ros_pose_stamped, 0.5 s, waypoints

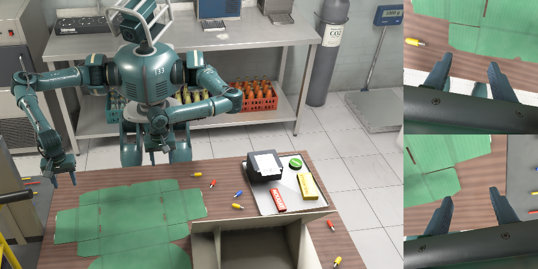R 520 -293 105, 1 1 -100, 15 -99 -1, 55. L 466 65 142, 0 1 -100, 8 -100 -1, 54. Base. Camera 1497 157 1132, -77 4 -64, 6 100 0
right_pose: {position: {x: 0.5200, y: -0.2934, z: 0.1046}, orientation: {x: -0.997, y: -0.074, z: -0.003, w: 0.005}}
right_gripper: {position: 0.0552}
left_pose: {position: {x: 0.4658, y: 0.0647, z: 0.1418}, orientation: {x: -0.999, y: -0.040, z: 0.000, w: 0.003}}
left_gripper: {position: 0.0543}
base: {forward: 0.0000, left: 0.0000, turn_left: 0.000}

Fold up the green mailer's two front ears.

right_pose: {position: {x: 0.5203, y: -0.2928, z: 0.0605}, orientation: {x: -0.997, y: -0.075, z: -0.003, w: 0.005}}
right_gripper: {position: 0.0004}
left_pose: {position: {x: 0.4518, y: 0.1262, z: 0.0594}, orientation: {x: -0.997, y: -0.071, z: 0.000, w: 0.001}}
left_gripper: {position: 0.0006}
base: {forward: 0.0000, left: -0.0001, turn_left: 0.000}
